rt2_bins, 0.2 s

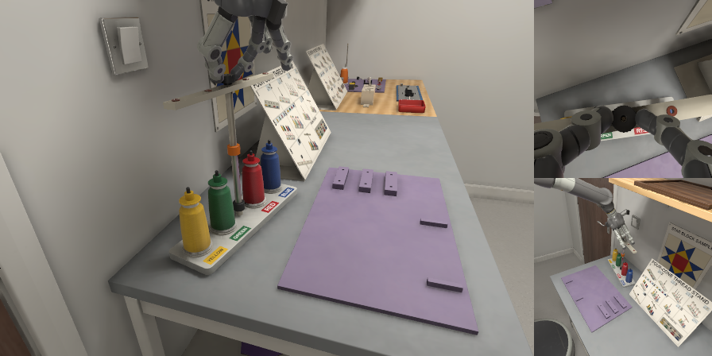R 792 -41 325, 48 -18 -86, -37 -93 -1, 22, tips 0 -23 177, 30 126 155, 0 23 179, -30 126 155. Base. Camera 511 503 404, 33 -83 -44, -94 -35 -4

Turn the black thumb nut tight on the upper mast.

0 128 129 128 128 128 69 242 128 128 128 128 128 128 128 128 128 128 128 128 128 128 128
